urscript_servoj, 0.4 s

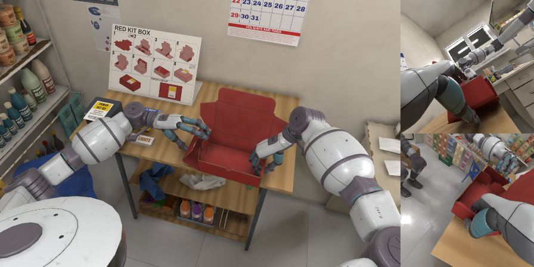R joints 128 54 -96 83 115 -76 -67, 778 -326 851, 0 -20 -98, -5 98 -20, 5, tips 30 72 142, 30 98 154, 6 97 155. L joints 88 31 -49 80 139 -59 -78, 794 -33 891, -3 -80 -59, 3 59 -80, 110, tips 21 7 153, 30 -123 155, 6 -123 155. Torso joints 299. Base. Camera 75 -253 1720, 67 18 -72, 28 -96 2
servoj([2.2299, 0.9413, -1.6702, 1.4542, 2.0133, -1.3344, -1.1739]) # right
rq_move(244) # right
set_thumb([0.030, 0.072, 0.142]) # right
set_index([0.030, 0.098, 0.154]) # right
set_middle([0.006, 0.097, 0.155]) # right
servoj([1.5345, 0.5348, -0.8577, 1.3910, 2.4229, -1.0255, -1.3547]) # left
rq_move(20) # left
set_thumb([0.021, 0.007, 0.153]) # left
set_index([0.030, -0.123, 0.155]) # left
set_middle([0.006, -0.123, 0.155]) # left
set_torso([0.299])
set_base([0.000, 0.000, 0.0000])

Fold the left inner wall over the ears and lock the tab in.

servoj([2.2240, 0.9327, -1.6904, 1.4525, 1.9792, -1.3270, -1.1598]) # right
rq_move(255) # right
set_thumb([0.032, 0.093, 0.126]) # right
set_index([0.030, 0.086, 0.154]) # right
set_middle([0.006, 0.088, 0.155]) # right
servoj([1.5945, 0.5206, -0.9124, 1.4105, 2.3639, -0.9846, -1.2809]) # left
rq_move(19) # left
set_base([0.000, 0.000, -0.0004])
